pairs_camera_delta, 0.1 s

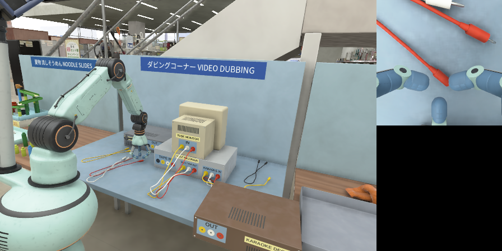R -291 194 1359, -4 96 29, 70 -18 69, 25, tips 0 -21 132, 18 10 132, -18 10 133. Base. Camera 622, 4 -96 -29

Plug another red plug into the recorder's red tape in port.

position x=-1 y=+17 z=+2 rotation rx=+0.1 ry=-2.4 rz=-0.7 grip=-1 thumb thumb_x=+0 thumb_y=-1 thumb_z=+0 index index_x=+0 index_y=+0 index_z=+0 middle middle_x=+0 middle_y=+0 middle_z=+0
